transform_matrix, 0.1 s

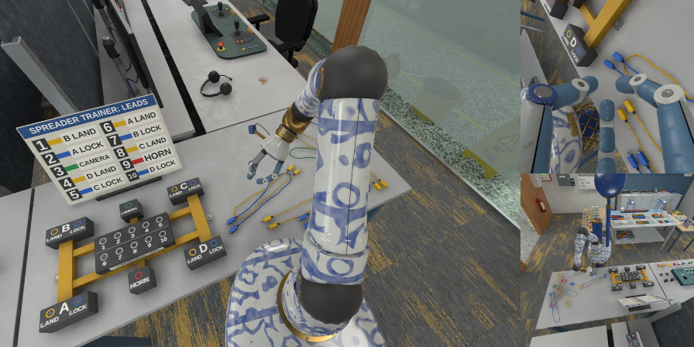R 428 54 973, -29 65 -70, 29 -64 -71, 23, tips 0 -20 146, 17 9 146, -17 10 146. Base. Camera 11 134 1583, 56 -13 -81, -23 -97 0
matrix: 0.914 0.286 -0.289 0.428 0.406 -0.642 0.650 0.054 0.000 -0.711 -0.703 0.973; gripper: 0.023; thumb: 0.000 -0.020 0.146; index: 0.017 0.009 0.146; middle: -0.017 0.010 0.146
base: 0.000 0.000 0.000

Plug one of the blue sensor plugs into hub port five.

matrix: 0.914 0.288 -0.287 0.425 0.406 -0.643 0.649 0.059 0.002 -0.710 -0.705 0.971; index: 0.017 0.010 0.146
